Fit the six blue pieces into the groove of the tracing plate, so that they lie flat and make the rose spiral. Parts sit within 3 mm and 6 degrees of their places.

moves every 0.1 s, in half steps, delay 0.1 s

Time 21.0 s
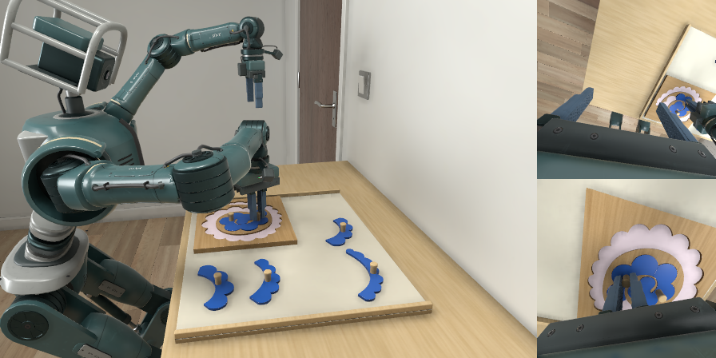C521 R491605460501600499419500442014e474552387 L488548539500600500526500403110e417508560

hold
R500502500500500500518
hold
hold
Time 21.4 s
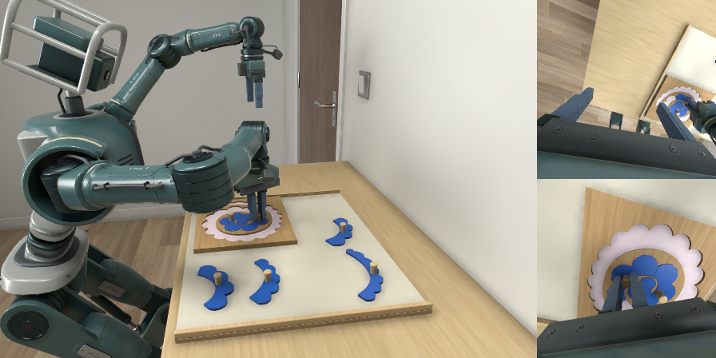C521 R491606460501600499419500442024e474553387 L488548539500600500526500403110e417508560

hold
R500496500
R500474498500502500500
R499454492500506500500
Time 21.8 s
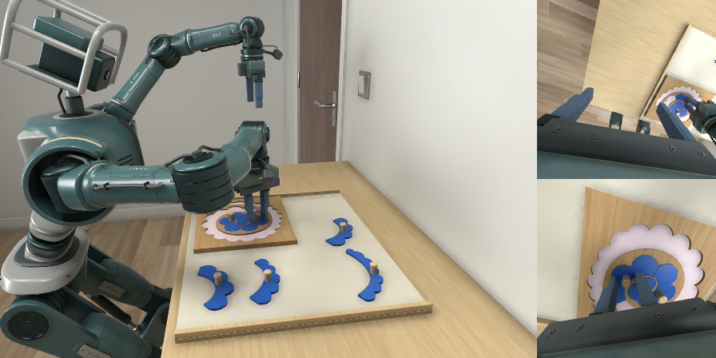C521 R491604460501600499418500442032e474552387 L488548539500600500526500403110e417508560

R489450460500518500500
R478462424500532500500e459482430
R468476395500550500500
R464490380500564502500
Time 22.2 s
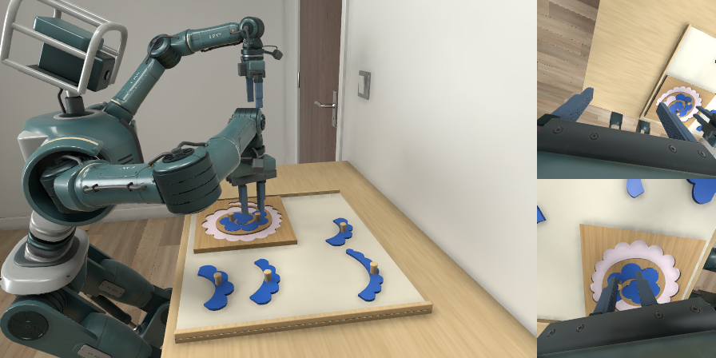C521 R488596449501600499410501457032e470549379 L488548539500600500526500403110e417508560

R463498374500574502500
R463500376500576502500
R466500382500572500500
R469500391500564500500
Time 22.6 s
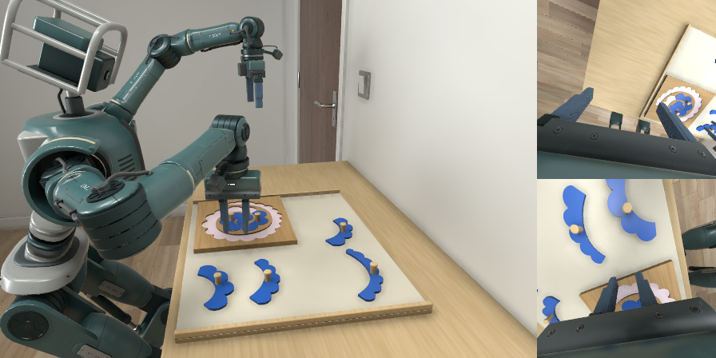C521 R479595419500600500401500516032e446555353 L488548539500600500526500403110e417508560

R471502403500550502500
R475506416498538502500
R481514433498526500500
R487518450498516500500
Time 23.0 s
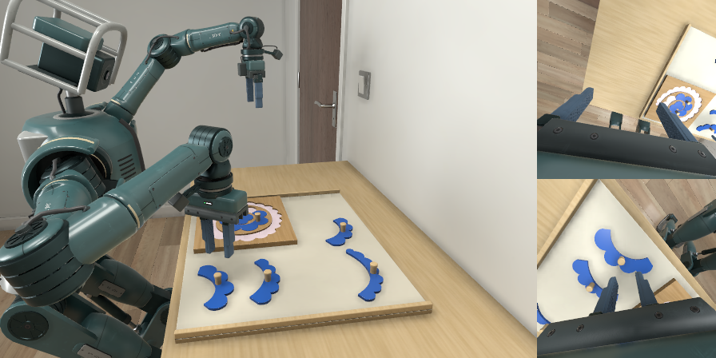C521 R474597401500600500410500544032e429562344 L488548539500600500526500403110e417508560

R492514473
hold
R500500500500502500500
hold
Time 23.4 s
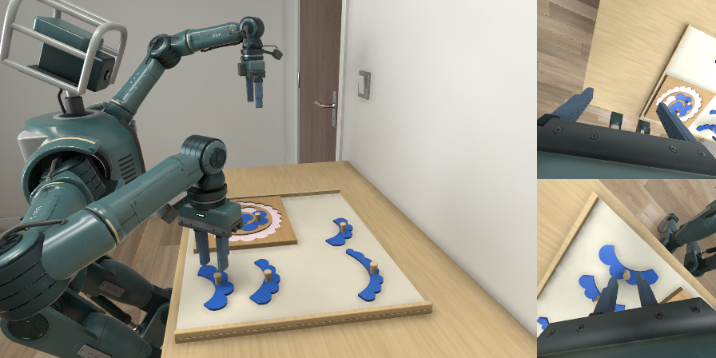C521 R473599398500600500412500547032e425564343 L488548539500600500526500403110e417508560

R500500500500500500500
R502504500
R504522503
R505540505
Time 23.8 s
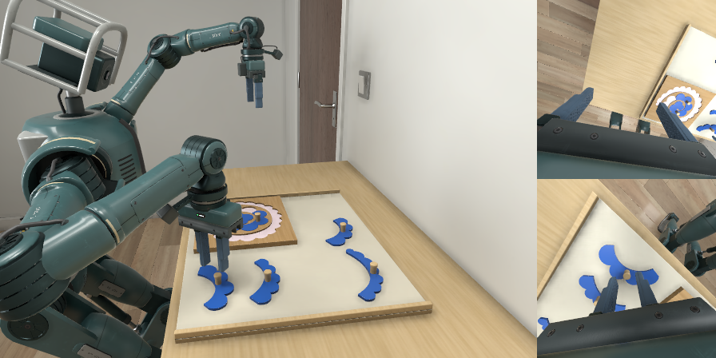C521 R473599398500600500412500548032e425564343 L488548539500600500526500403110e417508560

R503544505
R500536502
R500520500
R500506500
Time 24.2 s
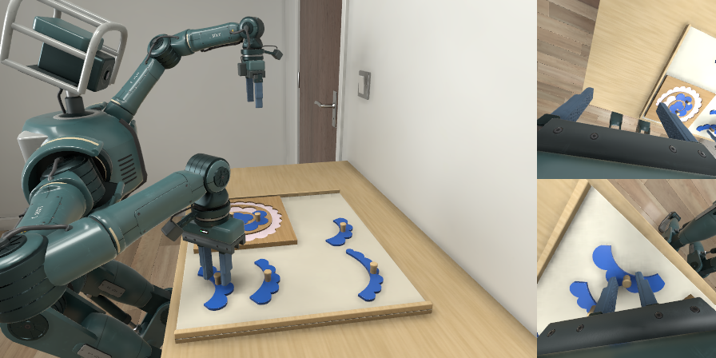C521 R474608399500600500412500548032e425564343 L488548539500600500526500403110e417508560

hold
hold
R500500500500500500468
hold
hold
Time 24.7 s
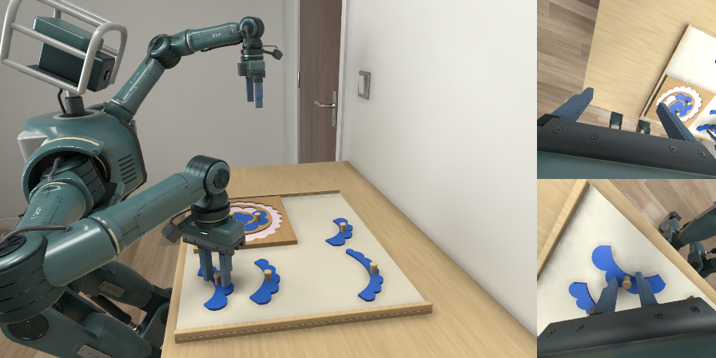C521 R474608399500600500412500548028e425564343 L488548539500600500526500403110e417508560

hold
hold
hold
R500496500
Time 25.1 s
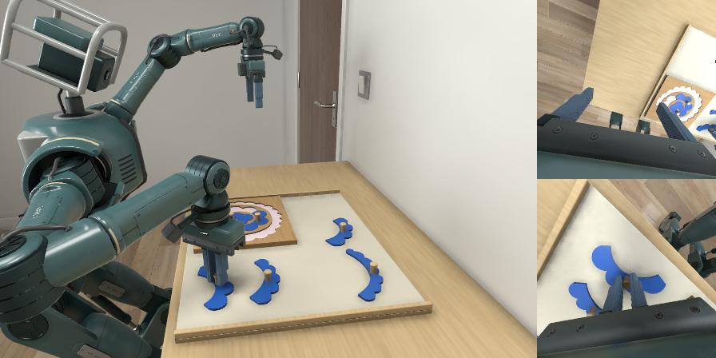C521 R474608399500600500412500548013e425564343 L488548539500600500526500403110e417508560

R500478500
R501456504500498500500
R501438518500490500500
R500434540500480500500
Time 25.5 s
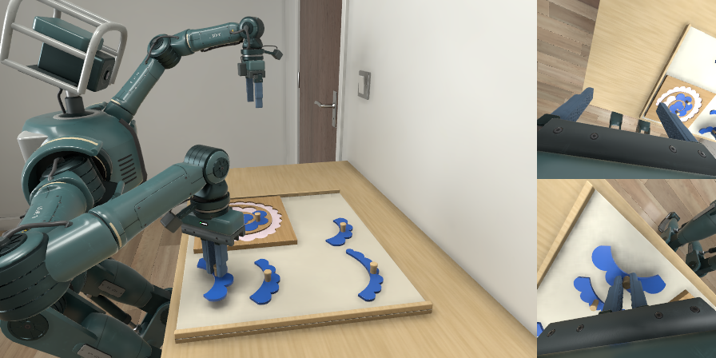C521 R474601399500600500411500546013e426564343 L488548539500600500526500403110e417508560

R499450577500460500500
R497472607500442502500e591454545
R498490619500432502500e593446555
R498498615502426500500e586454563
